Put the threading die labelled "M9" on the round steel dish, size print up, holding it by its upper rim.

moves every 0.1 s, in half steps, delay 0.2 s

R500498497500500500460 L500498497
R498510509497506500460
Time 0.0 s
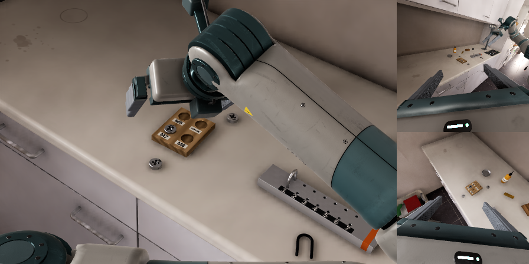C543 R499639412481579558597506523128e568615315 L361633449596527511519472406128e272664378

R497532527493514499460
R496556550487524499460
R497576567484530499464
R497584578482536500500
R497588581482538500500
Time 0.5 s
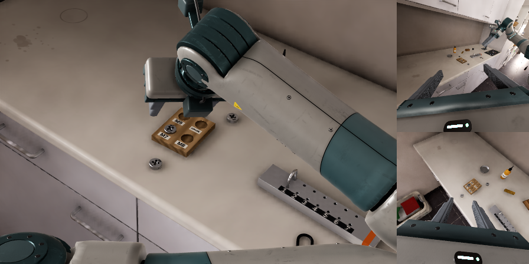C543 R499648419487583555599508511052e569617329 L361633449596527511519472406128e272664378

R496588582481540497500
R496588582481540497500
R496590580481538497500
R496590577481538497500e450572616
R497594572481538497500
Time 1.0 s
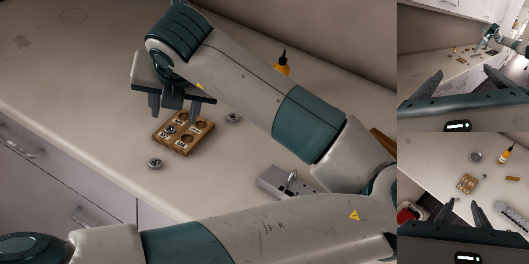C543 R499666436501589545598507484052e564631356 L361633449595528511519472406128e272664378

R497594570481540497500
R496588561483536498500
R498576547486530498500
R499552528491520498500
R499526513 L498498496
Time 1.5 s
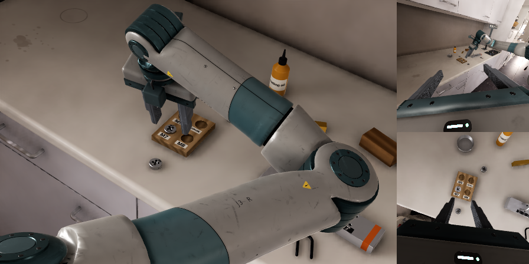C543 R498688453513595527589501455052e551647381 L361633450596527511519472406128e272664378

hold
hold
hold
hold
hold
hold
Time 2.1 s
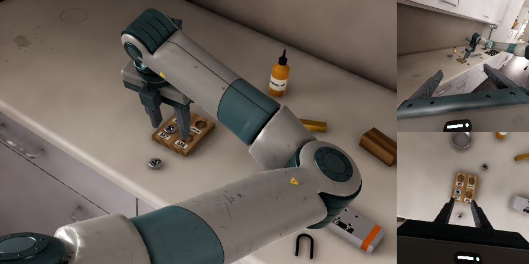C543 R498692455515596525587500451052e549649383 L361633449596527511519472406128e272664378

R500494497
hold
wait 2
R503498500
R519498512500498500500
R540498528503496500500
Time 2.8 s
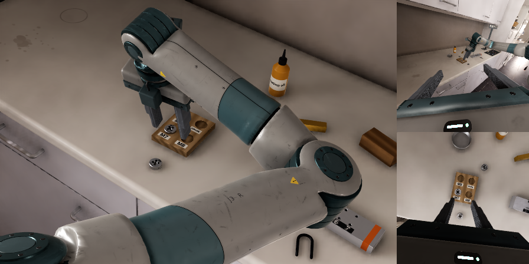C543 R498691455515596525587500451052e549649383 L361633449596527511519472406128e272664378

R563498546504494498500
R581500556504494498500
R588502563505494497500
R590504564507494498500
R590510564507492498500
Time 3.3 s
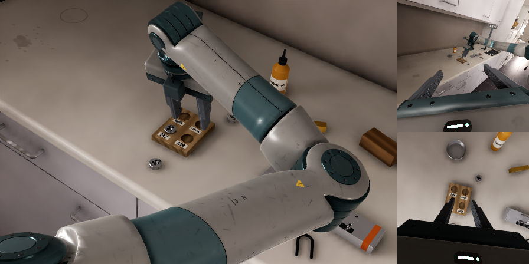C543 R510691463514595527589500454052e551648380 L361633449596527511519472406128e272664378

R587518562507492498500
R572524551505494497500
R554526538505496497500
R531518522
hold
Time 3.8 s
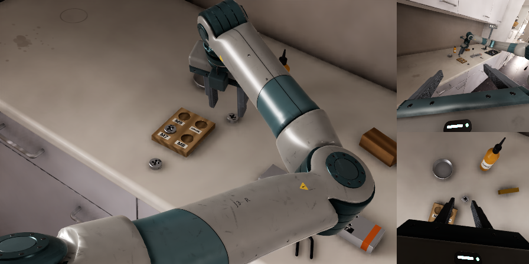C543 R529696477514594531591501459052e552648379 L361633449596527511519472406128e272664378

hold
hold
hold
hold
R497498497
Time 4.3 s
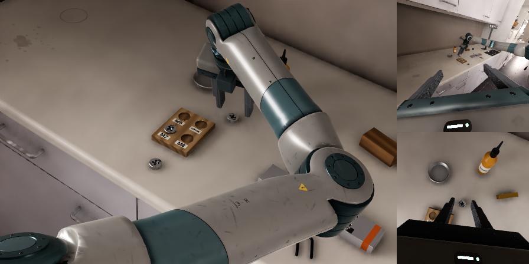C543 R531697479514594533591500459052e552648378 L361633449596527511519472406128e272664378

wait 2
R495512493
R494526489
R494530489
R498522493
R498510496
hold
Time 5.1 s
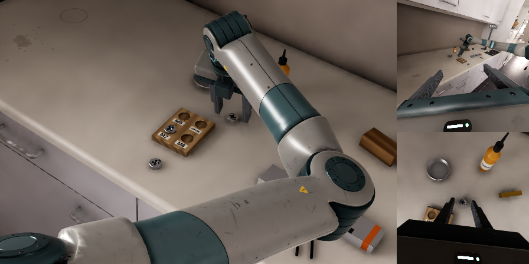C543 R530701478514594532591500459052e553649377 L361633449596527511519472406128e272664378

hold
hold
R499498499500498500460
R500498497500498500460
R500498497500500500460
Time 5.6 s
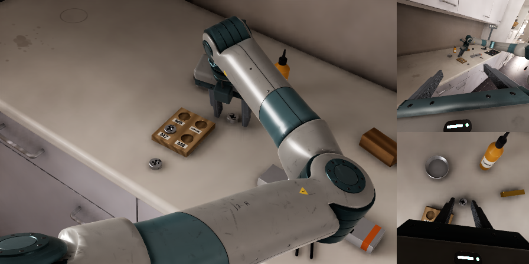C543 R530703477514593533591500459047e553650377 L361633449596527511519472406128e272664378

R500498497501500499476
R499494499
R497482503500498500500
R493464510
R485450535500494500500
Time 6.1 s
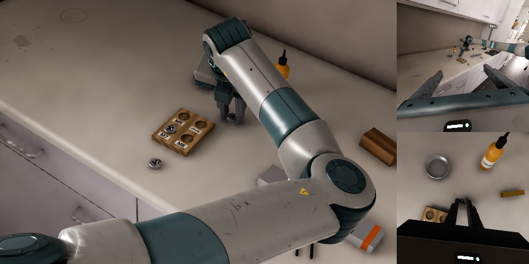C543 R530703477514593533592500460024e553650377 L361633449596527511519472406128e272664378

R475446561500492500500
R466456583501490499500
R461472594501490499500
R461490597501490499500
R463502596501490499500
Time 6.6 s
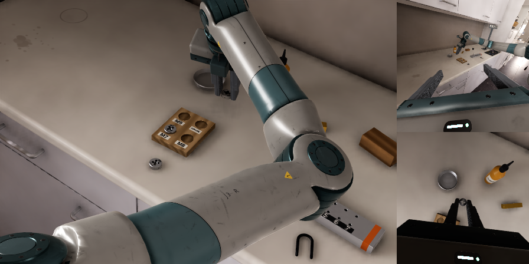C543 R526694489512594533594501465024e547649386 L361633449595528511519472406128e272664378

R469514580
R476520559503494497500
R486516533
R494508513
hold
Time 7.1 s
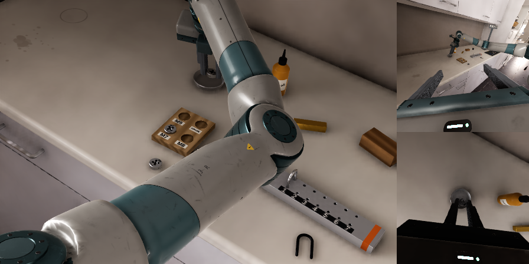C543 R519696507510594533596500470024e532650402 L361633450596527511519472406128e271664378

hold
hold
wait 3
R501498499
hold
hold
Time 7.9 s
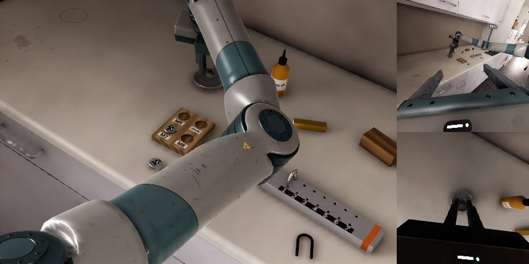C543 R519697508511593534596500471024e530650403 L361633449596527511519472406128e271664378

R500496497
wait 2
R497508495
R495518490
R495522490
R495518493
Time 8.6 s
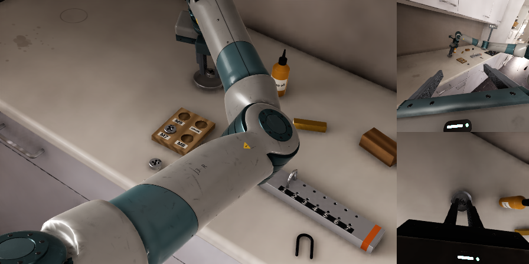C543 R519697508511593534596500471024e530650403 L361633449596527511519472406128e272664378

R497512497
R497508497
hold
R500500497
hold
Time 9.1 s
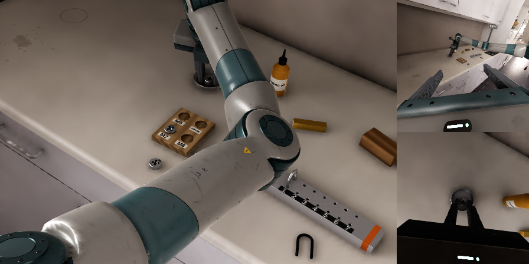C543 R518701508511593534596500471024e531653402 L361633449596527511519472406128e271664378

hold
R500498497500500500510
R500498497500500500509
hold
hold
R498488496
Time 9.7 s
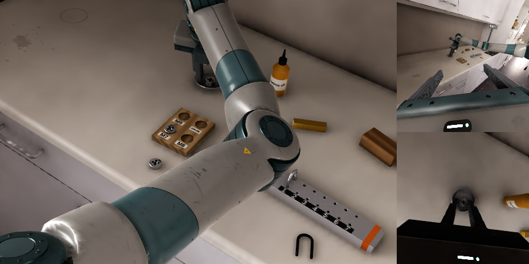C543 R519702508511593534596500471032e531653402 L361633449596527511519472406128e271664378

R497470495
R495440488
R491412474
R486394455
R480394439
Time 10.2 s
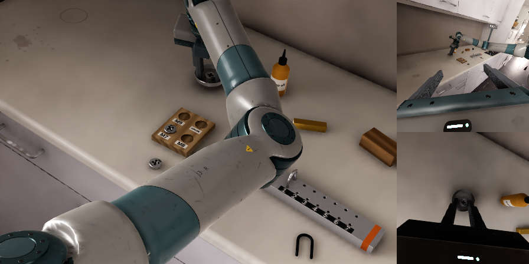C543 R518694506511593534596500471032e532650402 L361633450596527511519472406128e271664378

R481402434
R483418441
R488440460
R493466478499500501500
hold
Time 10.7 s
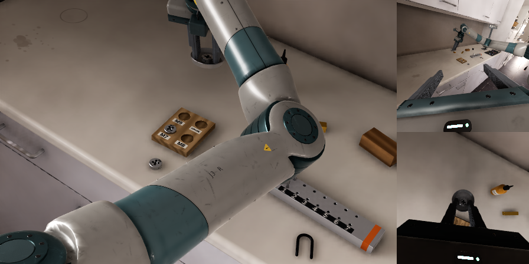C543 R515675495511593535596500471033e538644398 L361633449596527511519472406128e271664378

R498496496
hold
hold
hold
hold
